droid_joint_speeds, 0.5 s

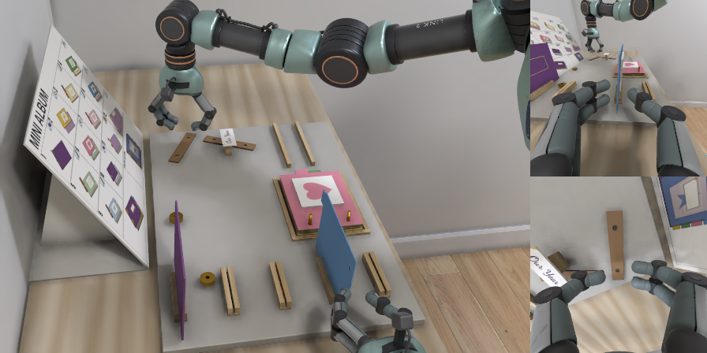R joints 56 31 39 17 -98 0, 604 -537 852, 0 0 -100, 91 -41 0, 32, tips 0 -25 129, 12 24 131, -12 24 130. L joints -5 5 108 88 -86 9, 404 25 892, 7 -99 -10, -100 -6 -7, 24, tips 0 21 146, 12 -20 147, -12 -20 146. Torso joints 650. Base. Camera 669 601 1554, -17 -79 -59, -98 19 3

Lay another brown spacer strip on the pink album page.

[0.00, 0.00, -0.02, 0.00, 0.02, 0.00, 0.75, 0.000, 0.000, 0.000, 0.000, 0.000, 0.000, 0.000, 0.000, 0.000, 0.00, 0.00, -0.01, 0.00, 0.00, -0.01, 0.81, 0.000, 0.000, 0.000, 0.000, 0.000, 0.000, 0.000, 0.000, 0.000, 0.000, 0.000, 0.000, 0.000]
